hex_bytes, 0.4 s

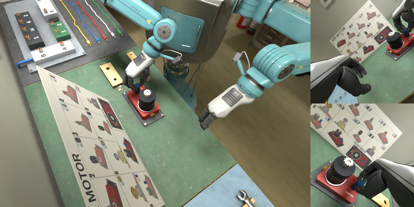R -26 545 427, 0 100 -1, -88 0 -48, 13, tips 11 31 124, 22 59 125, 4 60 125. L 204 481 262, 0 100 0, 82 0 57, 29, tips 15 -25 124, 24 -69 126, 7 -69 125. Base. Camera 621, 6 84 54, 100 -8 0

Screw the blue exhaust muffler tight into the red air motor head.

7F98047737FE8017FECDF7D176482581087E8207FA854815800800800800800800B3C800800800800800800800800800800800800
